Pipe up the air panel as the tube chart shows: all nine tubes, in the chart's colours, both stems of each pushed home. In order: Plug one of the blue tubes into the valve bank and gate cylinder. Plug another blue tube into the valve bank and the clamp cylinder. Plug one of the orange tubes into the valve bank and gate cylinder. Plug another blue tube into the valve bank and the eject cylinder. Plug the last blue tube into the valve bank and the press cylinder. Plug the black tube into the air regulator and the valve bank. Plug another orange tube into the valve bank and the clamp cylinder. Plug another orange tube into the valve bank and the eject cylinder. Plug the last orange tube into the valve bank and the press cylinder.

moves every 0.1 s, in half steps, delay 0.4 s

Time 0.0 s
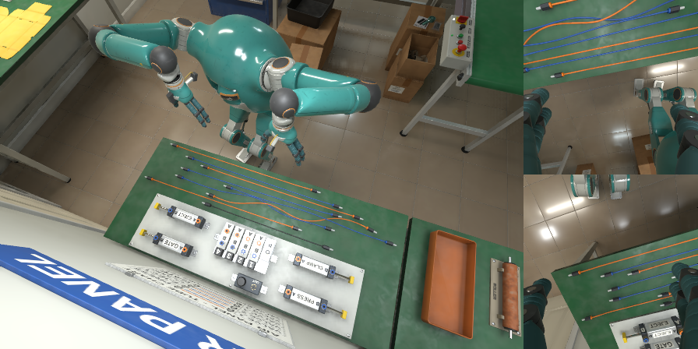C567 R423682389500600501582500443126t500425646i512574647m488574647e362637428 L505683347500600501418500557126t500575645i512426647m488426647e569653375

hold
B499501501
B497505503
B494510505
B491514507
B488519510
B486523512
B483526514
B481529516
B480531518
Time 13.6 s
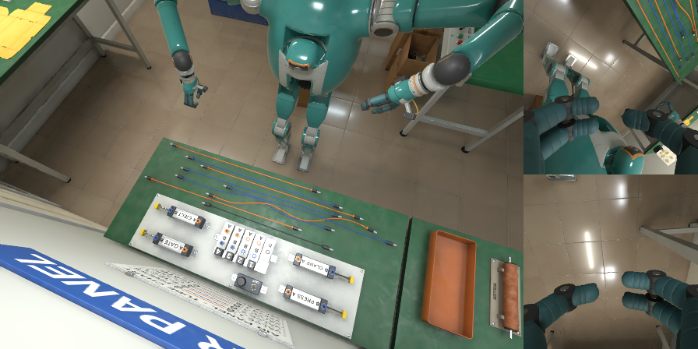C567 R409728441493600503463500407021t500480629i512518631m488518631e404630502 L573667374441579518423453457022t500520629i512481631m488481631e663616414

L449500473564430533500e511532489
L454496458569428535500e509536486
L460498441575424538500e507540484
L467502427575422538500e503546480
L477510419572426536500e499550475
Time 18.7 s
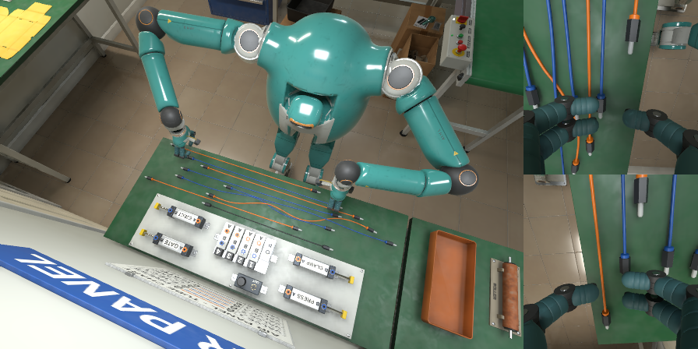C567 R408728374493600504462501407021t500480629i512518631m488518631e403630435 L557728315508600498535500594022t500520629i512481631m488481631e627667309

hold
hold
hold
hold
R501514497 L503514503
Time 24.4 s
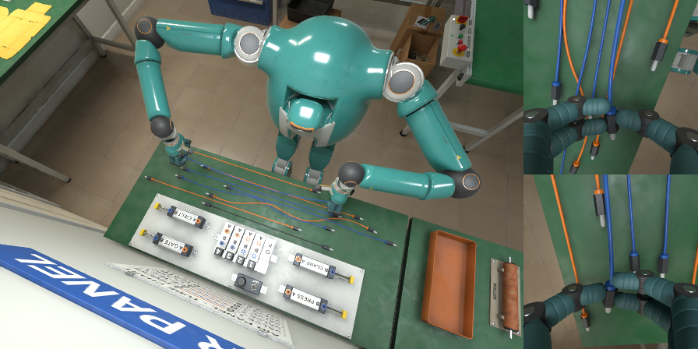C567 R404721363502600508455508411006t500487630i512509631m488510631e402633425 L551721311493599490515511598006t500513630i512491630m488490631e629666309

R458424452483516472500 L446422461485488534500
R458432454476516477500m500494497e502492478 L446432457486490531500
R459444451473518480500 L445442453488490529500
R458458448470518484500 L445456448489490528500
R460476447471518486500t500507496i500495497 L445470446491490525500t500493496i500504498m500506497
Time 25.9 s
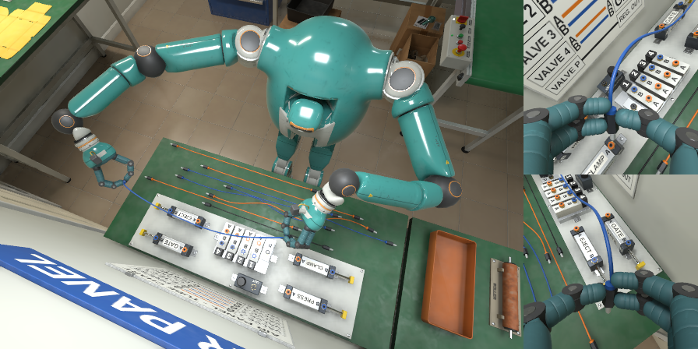C567 R373684318539571441422491438005t500487630i512508631m488510631e402642405 L504682270440563451466535587005t500513630i512492630m488490631e609668302

R468492440470528501500 L439492444491490521500
R472492440471528503500e504540494 L438494447489490521500
R489504444472524500500 L434506468490490523500
R516522448475520497500 L423522502491494527500e438550529
R542534460479516495500e504556526 L427538537493496526500e445564541
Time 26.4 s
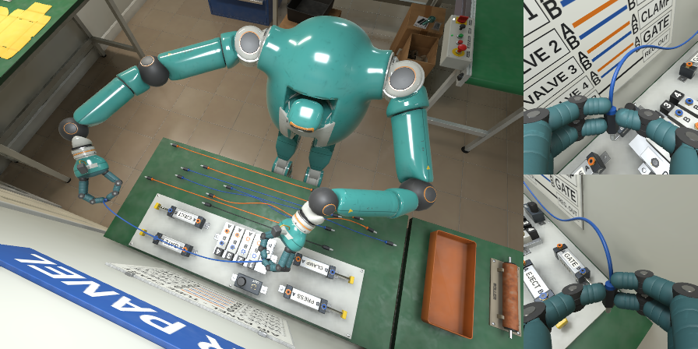C567 R362680302522551417410477462005t500487630i512508631m488510631e403649402 L488679254435548441452534581005t500513630i512492630m488490631e594674302

R560540479483508494500t500508496i500495497m500493496 L437546565496500523500e456574552
R572546491488504492500t500507496 L446552581498502522500t500492495e464580561
R576546496491502493500m500494497e508550536 L451552584497502520500t500494496i500504498m500507497e467578569
R577550498491502493500 L455554582498500518500e465572576
R575562499490504491500 L458564579500498517500e464570585
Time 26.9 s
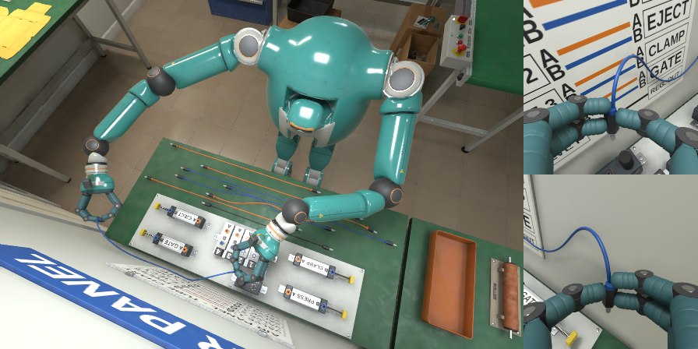C567 R366685288506531405405473485005t500487630i512508631m488510631e405663406 L469684254430528434440528575005t500513630i512492630m488490631e579688311

R560572494489508487500 L461572560498496518500e462564590
R540578487488512485500 L467576530498494518500e460550591
R524572478489514489500 L473572508498494516500e458534579
R510558477491510493500 L479558495495494510500t500493496e461516558
R504540483 L486540492498496505500
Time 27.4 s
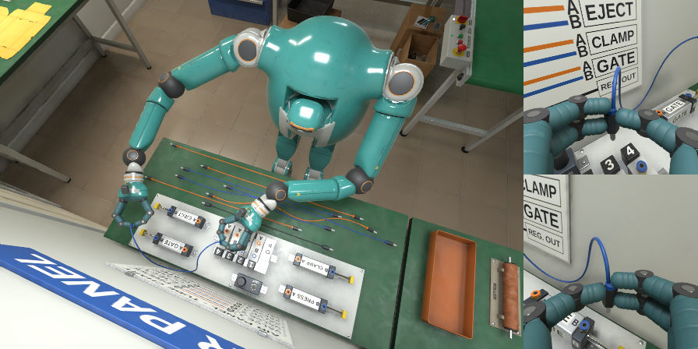C567 R385700287504522402403480491005t500487630i512508631m488510631e409679413 L456700276426515434436517575005t500513630i512492631m488490631e569707332

R502518493497502499500 L494518496
hold
hold
hold
R495504498 L502504495
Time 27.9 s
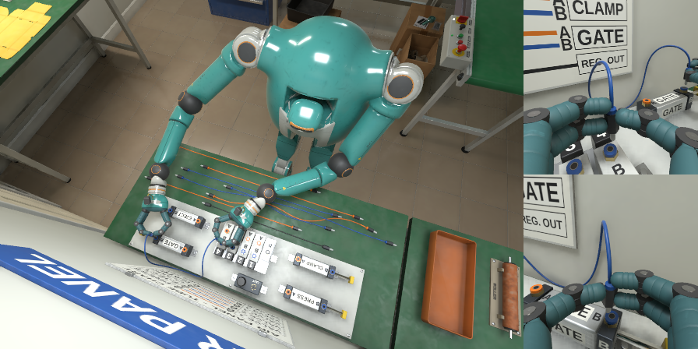C567 R389715282498514401401487500005t500487630i512508631m488510631e419694408 L450714277428506431431511572005t500513630i512492630m488490631e561711346

R491506499 L505510491
R493508498 L503516492
R497508499 L501516497
R500508500 L500512500
R500506500 L500510500
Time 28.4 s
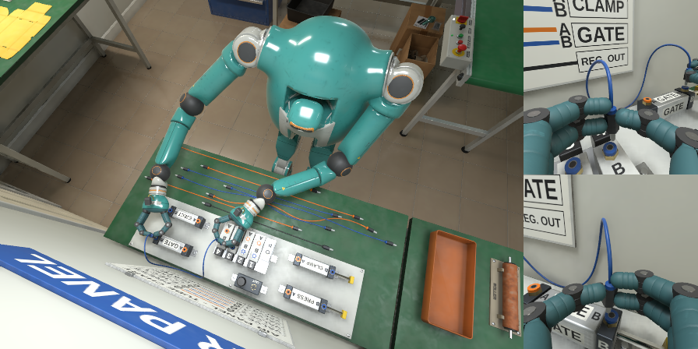C567 R389715282497513401401487501005t500487630i512508631m488510631e419694407 L450715276428506431431512572005t500513630i512492630m488490631e561711346

R500506500 L500510500
R500508500 L500510500
R500508500
R500506500502500499500m500493496 Lt500492495i500505497m500508496
R500506500t500508495i500494497m500492496 Lt500491495
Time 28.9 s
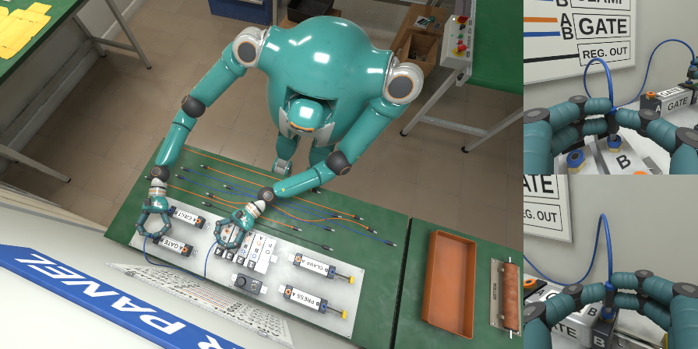C567 R388717282497513401401487501005t500487630i512508631m488510631e421696406 L451719276428506431431512572005t500513630i512493630m488490631e560712347

Rt500509495 Li500506497
Rt500511494i500492496m500490495 Lt500489494i500507496m500510495
R500506500t500516489i500488492m500485491 L502506499t500484489i500512493m500515492
R498510501t500519486i500485490m500483489 L502508499t500481486i500514491m500517489
R498516501m500482489 L502516499i500514491m500518489
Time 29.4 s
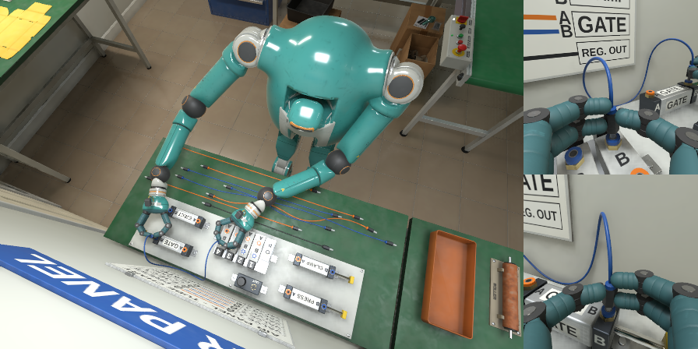C567 R388718282497514401401487501005t500487630i512508631m488510631e421696406 L450719276428506431432512572005t500513630i512493630m488490631e560712348

R498520501i500485490 L501518497t500480485i500514491
R498528501 L501528497
R498534501 L501534497
R498538501 L503538497
R498532501 L501532497
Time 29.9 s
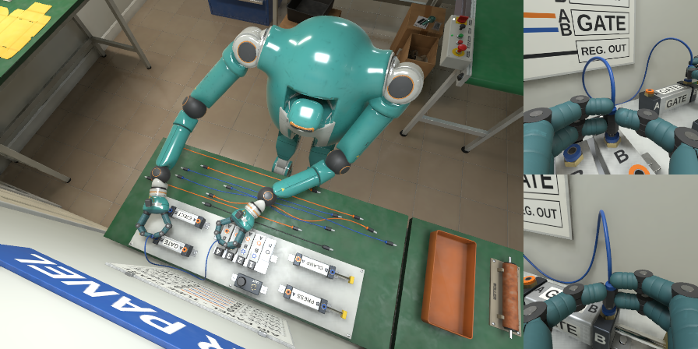C567 R388718282498513401401487501004t500488630i512507631m488510631e422697405 L450720276428505431432512572003t500512631i512494630m488490632e559712349

R498534501 L500534496
R498532501 L500532496
R498522501 L502522495
R498512501 L502512495
R498504501 L502504495
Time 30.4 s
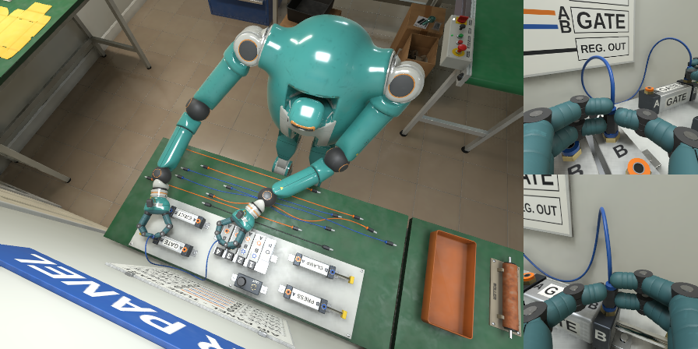C567 R388720282497512401401487501004t500488630i512508631m488511631e424698403 L451721276428504431431511572003t500512631i512494630m488489632e558711350

R498500501 L500500496
R498498501 L500498496
hold
hold
R500502500t500519486 L501502497
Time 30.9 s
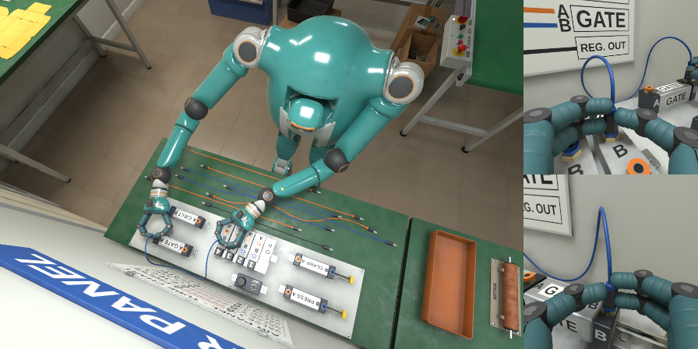C567 R388720282498514401401487501004t500488630i512507631m488510632e422697405 L451721276428506431432511572003t500512631i512494630m488489632e559713349

R500506500502500499500t500513490i500491493m500488492 L502504499t500486490i500508494m500513492
Rt500501497i500503498m500500497 L500504500500500500500t500498496i500496499m500501497
Rt500493499i500511500m500508499 Lt500507499i500488500m500493498
Rt500492499i500513500m500509499 Lt500509500i500487501m500491499
R500504504t500492501i500512501m500509501 L503502503t500510501i500489501m500491500
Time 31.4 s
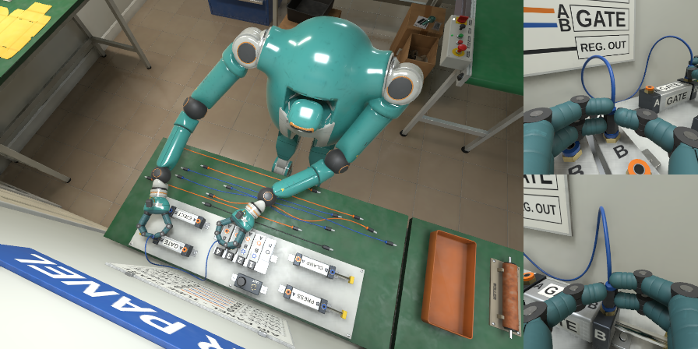C567 R388720282497514401401487501003t500488630i512507631m488510632e422697405 L450721276428506431432512572003t500512631i512494630m488489632e559713350

R500496522501496502500t500496501i500505501m500504501 L518498514502502495500t500504500i500495501m500496501
R501478540501490504500t500499500i500501500m500501500 L534488527503502490500m500499500
R502446542503480507500i500499500 L542474535504500483500
R502422533502470510500t500501500 L544464534505498474500t500499500
R509424529504464511500i500499500e457438517 L553466526509498468500
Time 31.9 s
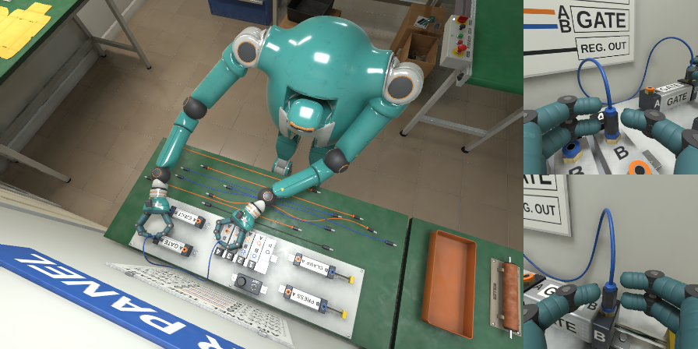C567 R388719282498514401401487500022t500480629i512520630m488519630e421696407 L451721276428506431432512572023t500521630i512481631m488481630e561713350

R518438529508464510500e463438515 L569472516512498465500i500501500e552486447
R529460531511466511500e473448513 L586480507514500464500e557482448
R538476532513468510500 L598484498514500464500e564480449
R545492532516470509500 L604490491515504466500e569478451
R545496532519472510500 L605492489514506469500e572472454
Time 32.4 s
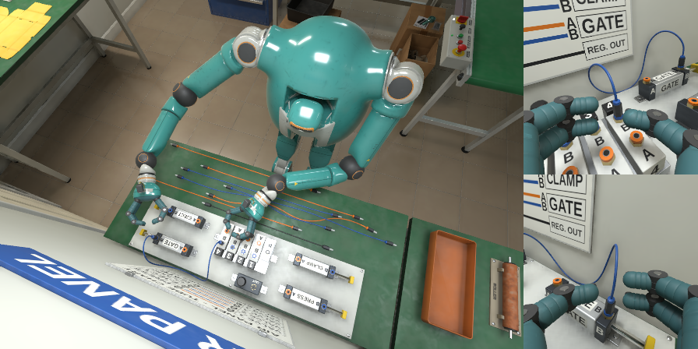C567 R390703292520518404405479476022t500480629i512519631m488519630e410682416 L464713285432525431435522573023t500520630i512480631m488481630e577714339

R547496531520474512500 L607492488512508470500e576468457
R547496531520474512500 L609492487512510470500e579462460
R547500531520474512500 L607494488514512469500e579458465
R546498529520476512500 L606492486512512470500e580454469
R548504529521478515500 L608494486512514471500
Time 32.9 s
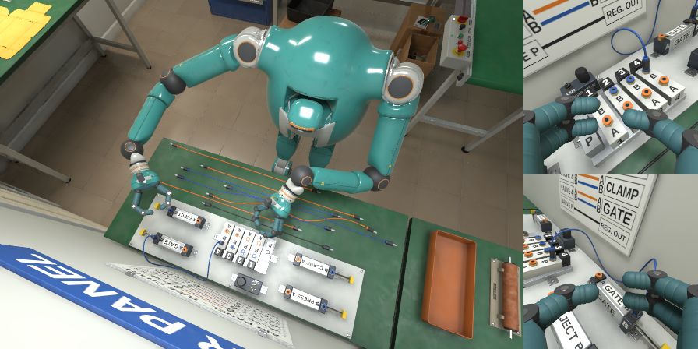C567 R402697301543534416418476448022t500480629i512519631m488519630e405671419 L492710285442553439446532578022t500520630i512481631m488481630e596707327

R550506530524478517500 L611498487512514471500
R548510529524480518500 L607504488511514472500
R548520529525482520500 L605512489511516472500
R547530527525484520500 L601516488512516471500
R550536528526486522500 L603522488512516471500
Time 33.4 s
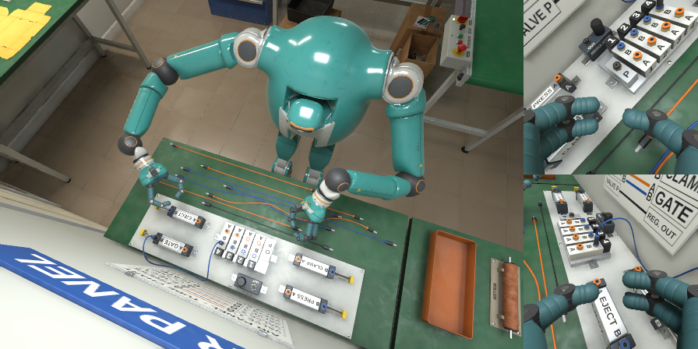C567 R416698310554555436435479427022t500480629i512519631m488519630e402660419 L522709282452574453467535588022t500520630i512481631m488481630e619695320

R550540528527490524500 L601526488511516474500
R550542528527490526500 L600530491513516473500
R550542528525492527500 L598530492513516473500
R550542528524494529500 L600530491511516474500
R550540530524496529500 L600530491512518476500
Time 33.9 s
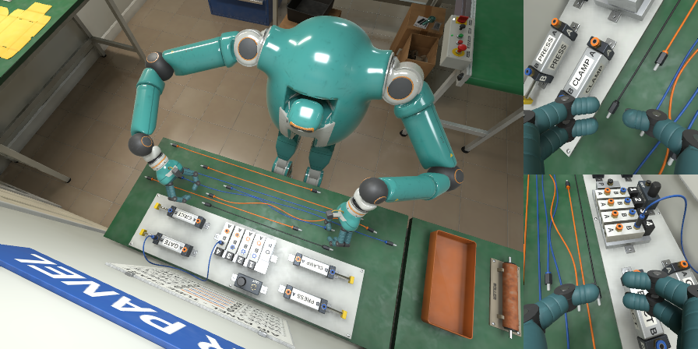C567 R429706319548578460450487414022t500480629i512519631m488519630e402654416 L550713280468589467490531595022t500520630i512481631m488481630e638683323

R548542530522496530500 L600530491512518476500
R546544529521498532500 L596532493513518478500
R545544527519500533500 L590536495513518478500
R541546523517500532500 L577542493514520480500
R533550519516498530500 L564546494512520480500
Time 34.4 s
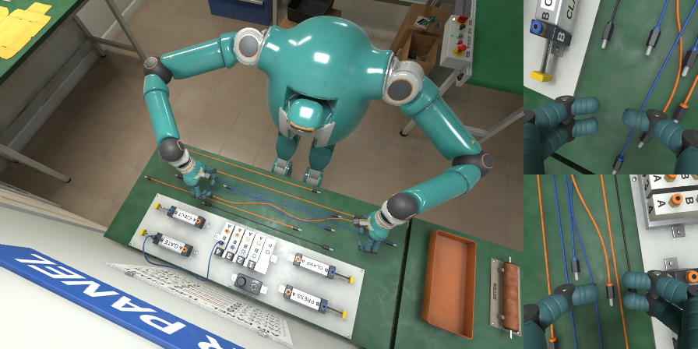C567 R442718327527595483457496410022t500480630i512519631m488519630e403654406 L578721278485597482512520597022t500520630i512481631m488481630e651672328

R526546516514496525500 L548544496511516483500
R519538510512496515500 L533536496508510486500
R510522505507496508500 L516520498503506490500
hold
R501500502500500500500 L500500500
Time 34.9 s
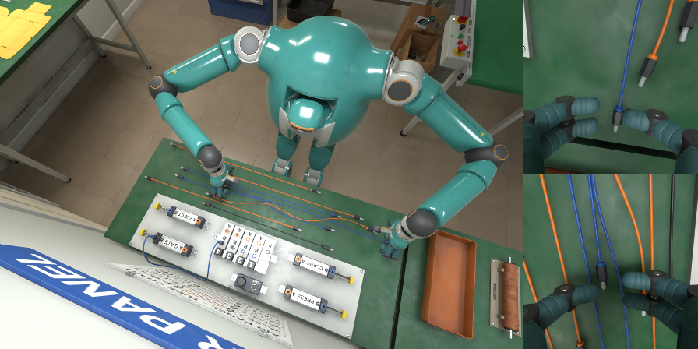C567 R451731334498600499459499409022t500480629i512519631m488519630e409662391 L600732277502600495531504595022t500520630i512481631m488481630e654669330

hold
R500502500 L500502500
R500510500499496498500 L497508503
R498518501499494498500 L496514506
R498520501 L498516505501498502500
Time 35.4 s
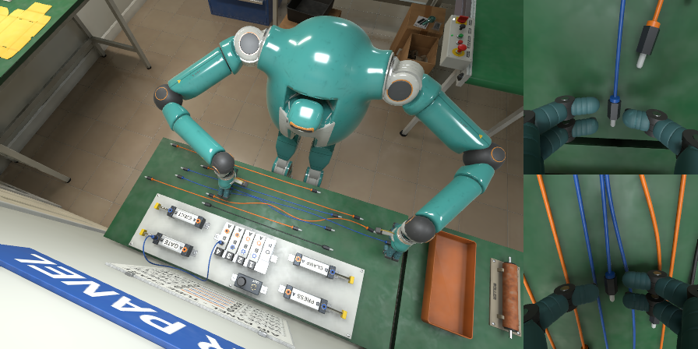C567 R453735335492600504461500408022t500480630i512519631m488519630e410663389 L603736277508600497535500594022t500520630i512481631m488481630e653670329

R499518498500498500500 L500516504
R499514498500498500500 L501514502500500500500
R500510500 L500510500
R500506500
L500502500
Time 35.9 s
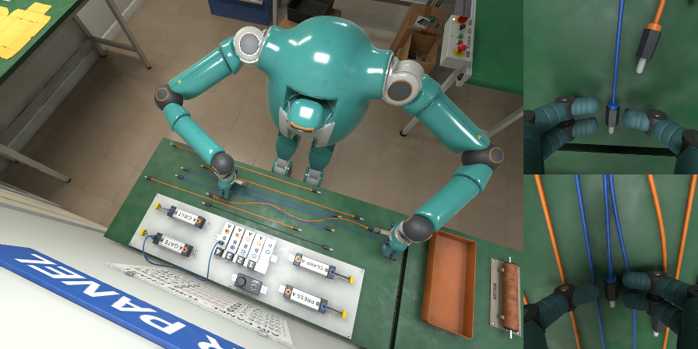C567 R453738335493600503464500407022t500480629i512519631m488519630e411665389 L603739278507600497534500594022t500520630i512481631m488481630e653672330

L500502500
hold
Rt500504500i500496501m500496500 Lt500496500i500504500m500504500
Rt500505500m500495500 Lt500495500i500505500m500505500
Rt500502500i500495500 Li500505500m500505500
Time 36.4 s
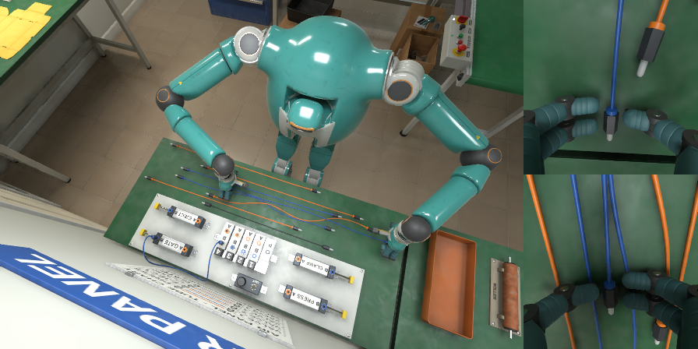C567 R453740335493600503464500407022t500480629i512519630m488519630e411666389 L603741278507600497534500594022t500520630i512481631m488481630e653672330

Rt500498500i500501500m500495500 Lt500497500i500505500m500505500
R501504504t500497500i500501500m500495500 Lt500497500i500505500m500505500
Rt500502499i500498499m500499499 Lt500499500
Rt500509496i500492498m500496497 Lt500499498i500502499m500502499
Rt500505500i500496500m500498500
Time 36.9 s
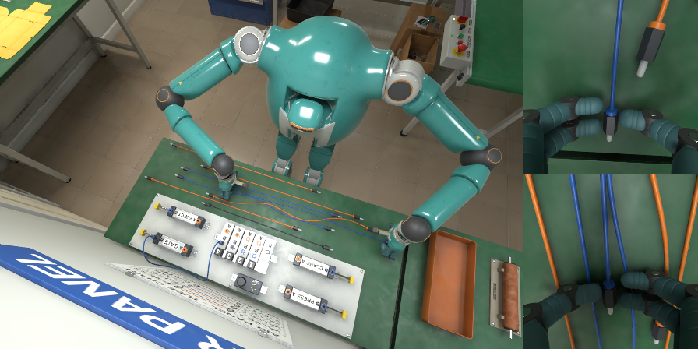C567 R452740335493600503464500407016t500483630i512517631m488515630e411666389 L603741278507600497534500594013t500516630i512486631m488485630e653672330

Rt500504501i500501501 Lt500496498i500502499m500504498
Rt500503499i500497499m500497499 Lm500503499
Rt500510494i500491496m500491495 Li500502499m500503499
Rt500515489i500485492m500486491 Lm500503499
Rt500515490i500488494m500486492 Li500503499
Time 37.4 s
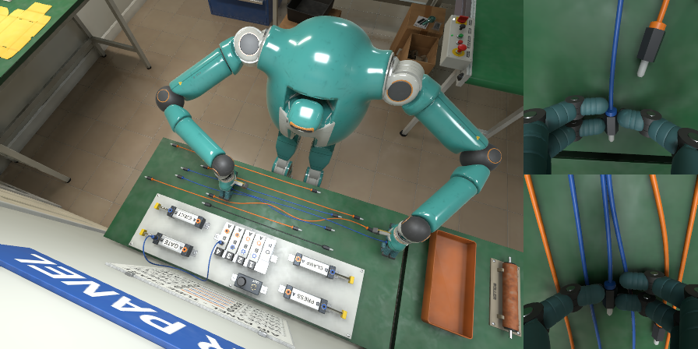C567 R453740335493600503464500407010t500486628i512516630m488511630e411666389 L603741278507600497534500594009t500515629i512490630m488488631e653672330

R501494502t500514491i500491496m500486493 L500492500
R500484500t500512493i500493497m500488494 L500484500
R501474497t500508495i500496499m500490496e497480497 L496476500m500503499
R504474499t500506496i500498499m500492496 L494474502t500497499m500503499
R504482499t500505496m500493497 L498482501t500496498i500503498m500504498
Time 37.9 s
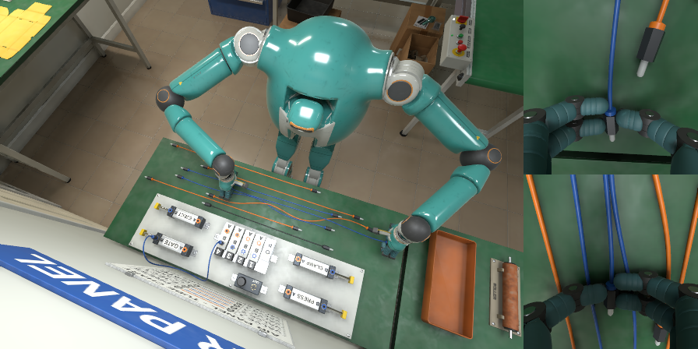C567 R453740335493600503464500407006t500488628i512511628m488512630e411666389 L603740278507600497534500594008t500514629i512490630m488488631e653672330

Rt500504497i500499499 Li500504498
Rm500494497 L500500500
hold
R499496498t500504498i500500499m500495498 L497496499
R496476491490506497500i500499500 L493476492498496505500t500495497i500504498m500505498
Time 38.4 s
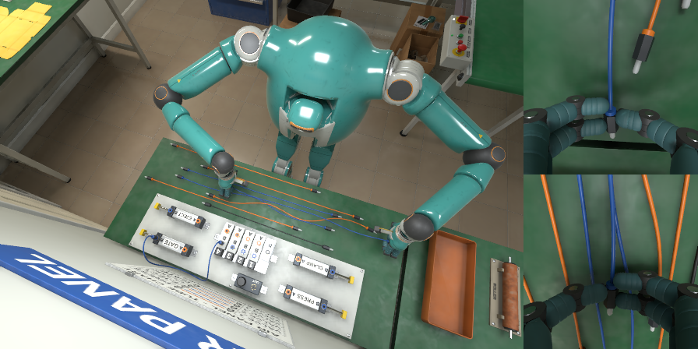C567 R453735335493600503464500407006t500488629i512511629m488511631e410663389 L602735278507600497534500594007t500513629i512490630m488489630e653670329

R495454481481512497500 L485454484496492512500
R491440476476514494500 L482440481495488515500
R492434473470514490500t500505497m500493497 L480436478493488516500e507472495
R494432472466512490500 L480432476491488516500
R494434472466512490500 L477432475491486516500
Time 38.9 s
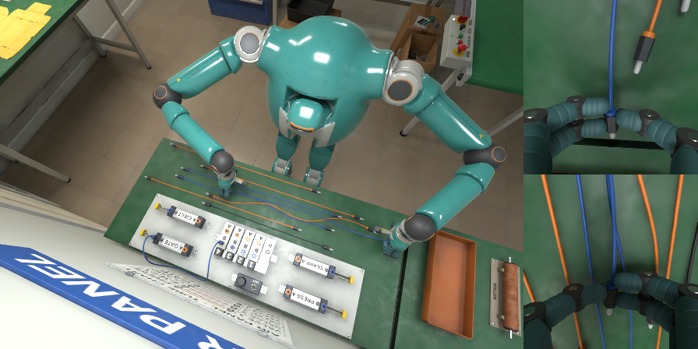C567 R453731333494600498461496408006t500488629i512511629m488511631e409660391 L601731277504600496532502595006t500513629i512491630m488489630e654668329

R495436470467510492500 L477434475491488516500
R494438468467510492500 L477434475490488519500
R495436465464510490500e490476534 L476434473490488519500
R495436465464510490500 L475434473488488520500
R492440464464510490500 L474438472489488521500
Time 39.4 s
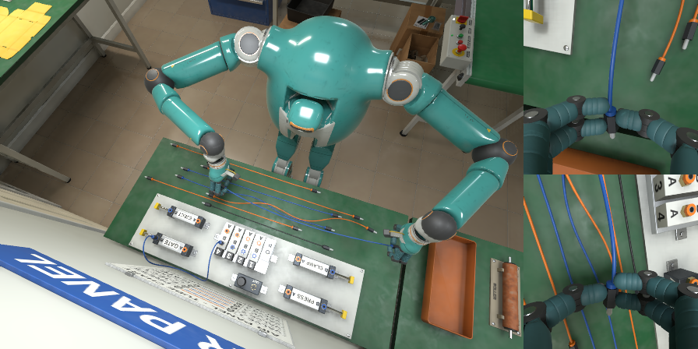C567 R451713325500595470450474418006t500488629i512511629m488511631e404653401 L595713270490599488520513597006t500513629i512491630m488489631e655662328

R489444461466510490500 L474442467489488521500
R486448454466510490500 L471448460487488522500
R482456449466510490500 L468456457487488522500
R479464442465510488500i500498499 L462464448486488525500
R477472436465510488500m500492496 L458472443487486527500
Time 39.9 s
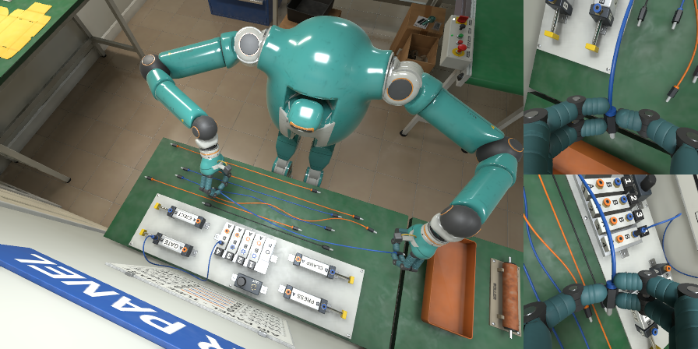C567 R449696315503580440439454435006t500488629i512511629m488511631e402649409 L588696262474594477505526597006t500513629i512491630m488489631e654659326

R475478430465510488500t500506497i500497498e507540491 L454478438487486527500t500494497
R473482427467512487500t500507496i500496498m500491496e511548483 L452482433484486526500
R472482423466512485500e518560474 L449486430484484526500i500505498
R474488422466514485500e524572467 L447488431487484527500t500493496i500505497m500506497
R476486423469516486500e531578460 L448486434485484527500i500506497m500507497
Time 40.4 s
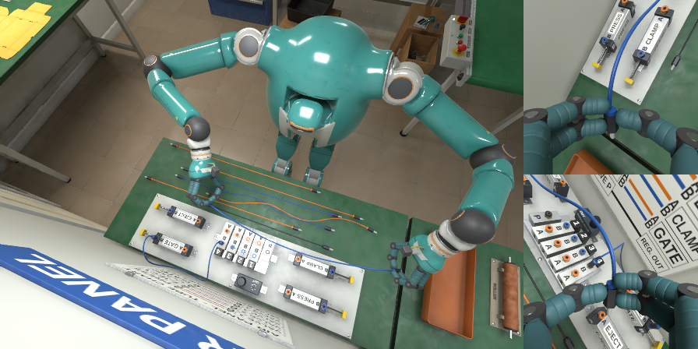C567 R444685298503557418429444458006t500488629i512511629m488511631e403656409 L577685248458582462486536592006t500513629i512491630m488489631e648664321

R482492427471518486500e543586455 L450492442485486527500t500492496
R496500439472520483500e555594459 L455500462489486528500
R508512456474522482500 L464510484491488527500
R527524476478524483500 L473524513493490526500t500493496
R542534497482528481500 L480534536495492526500t500494497i500505498m500506498
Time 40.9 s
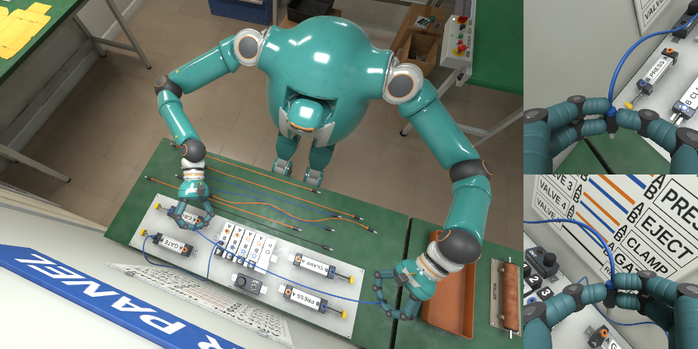C567 R437680277497530405418445485006t500487629i512510629m488511631e410674399 L563681229446564445464542583006t500513629i512491631m488489631e636673315

R549536509486530480500 L486536551497494525500
R553536516488532479500e606586491 L488540558499496524500m500506497
R552532516491532482500 L491538559498496522500i500505497
R550532517492532484500 L490536557497496520500
R547534516494534485500t500506497i500498499m500492496 L490538557499496520500
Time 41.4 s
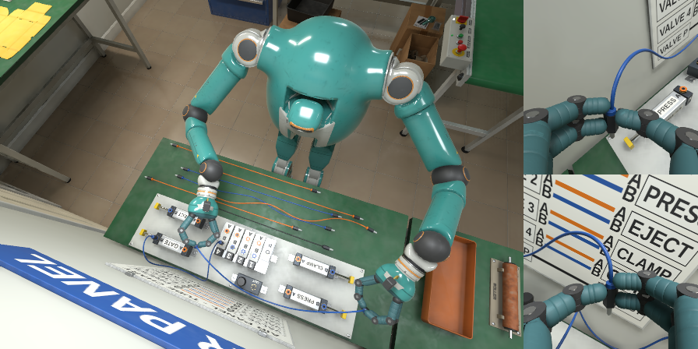C567 R442685269479512403410460514006t500487629i512510629m488511631e433702393 L554686230438546436447535577005t500513630i512491631m488489631e635687323

R544536515495536487500t500505497i500499499m500493496 L491542555500496522500
R540544510494536490500t500506496i500498499m500492495e595518484 L492550546498492522500
R534554506492536490500t500507496e581508483 L490558536498490522500
R519562499491532493500t500505497i500499499m500493496 L487566522497490520500
R505564491490526495500 L485568506498490516500
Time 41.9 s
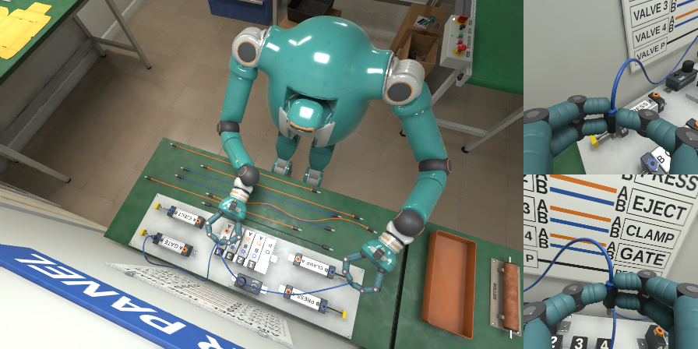C567 R455695274452510413413477544006t500487630i512510629m488511631e462716389 L551696246433532433437524574005t500513630i512492631m488489631e636703341

R495556487490518497500i500499500 L483558494498492511500
R492544486491510499500 L485546489498494507500
R492524490 L490524491498496505500
R497508497 L497508497
hold
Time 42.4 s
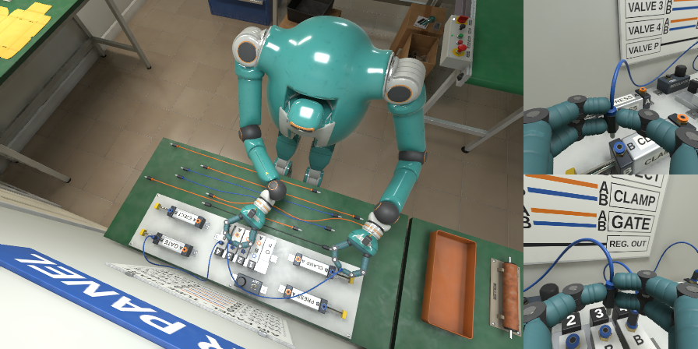C567 R460711274430508429429487569006t500487630i512510629m488511631e477717385 L548712253435518427428513568005t500513630i512492631m488489631e627716356

hold
hold
hold
hold
hold
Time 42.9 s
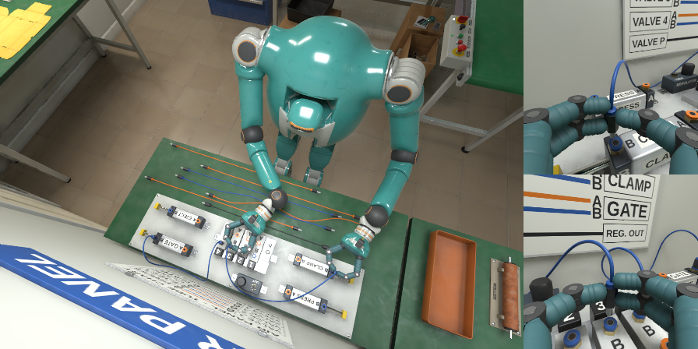C567 R458715273428506431431489572006t500487630i512510629m488511631e478716384 L546716251436515425426512566005t500513630i512492631m488489631e625717356

R498504501 L500502504
R494510502 L498504507
R496514501 L498506505
R498516501 L498506501
R500512500 L500506500
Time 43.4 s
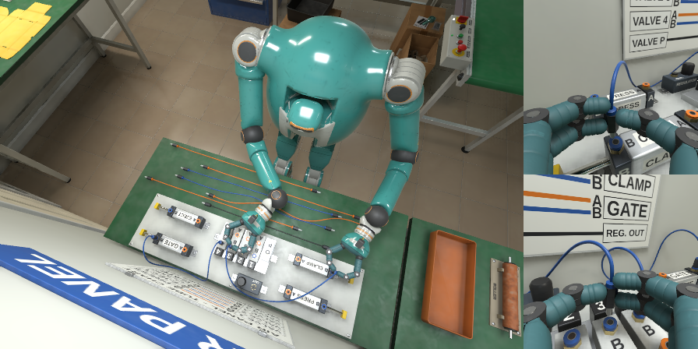C567 R458715273428506431431489571006t500487630i512510629m488511631e478716384 L546717251436515425426512566005t500513630i512492631m488489631e625717357

R500510500 L500506500
R500508500 L500508500
R500508500 L500508500
Ri500499499 L500506500
R500506500t500506497i500498499m500492496
